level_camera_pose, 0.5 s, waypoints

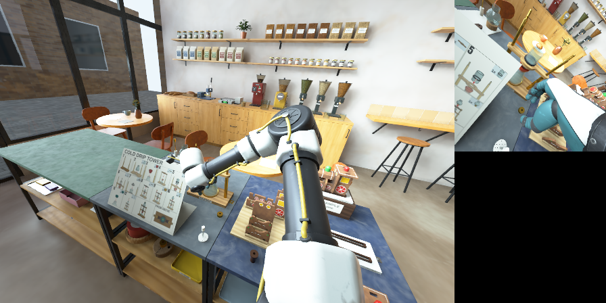R -72 456 566, 1 100 1, 34 -1 94, 36, tips 15 22 125, 24 73 125, 7 73 126, -10 40 66, -22 39 59. Base. Head -57 23. Camera 1416, 3 43 90, 100 -7 0
R482614392501600501534499594036t500500500i500500500m500500500r500500500l500500500 B500500500 E500500

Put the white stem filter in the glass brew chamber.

R486633369500600500557500582038t500499500i500501500m500501500r501500500l500500499
